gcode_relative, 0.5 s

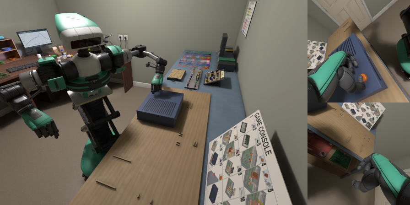R 406 -318 156, -1 1 -100, 91 42 0, 21, tips 15 22 124, 15 72 125, 6 43 74, -10 40 66, -21 40 59. L 337 347 91, 2 0 -100, -49 87 -1, 18, tips 17 -24 107, 17 -70 108, 6 -44 74, -10 -41 66, -21 -39 59. Base. Camera 1072 -279 644, -64 53 -55, 65 76 -1

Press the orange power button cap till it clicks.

T1 G91 G1 X0.0 Y0.0 Z0.0 A0.0 B0.0 C0.0 S21.2
T2 G91 G1 X-13.1 Y0.5 Z40.5 A-0.8 B-0.2 C0.0 S30.2
T2 M100 (thumb) -1.3 8.0 -0.8
T2 M100 (index) -0.9 -8.7 0.1
